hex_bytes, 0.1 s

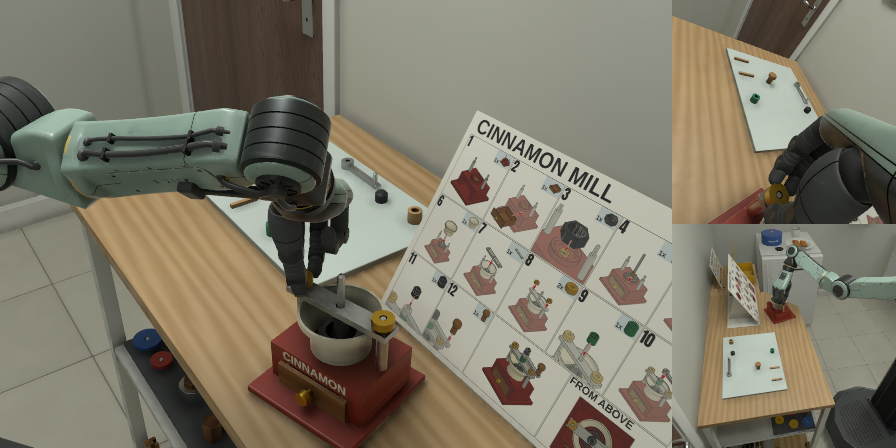R -42 522 687, 0 100 0, 18 0 98, 18, tips 19 35 149, 31 73 150, 8 73 150, -13 48 79. Base. Camera 668, 0 55 83, 100 0 0

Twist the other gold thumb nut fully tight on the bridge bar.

8068067FD8008008EFFD78128497D77F57D67F57FD7CC7EB800800800800800800
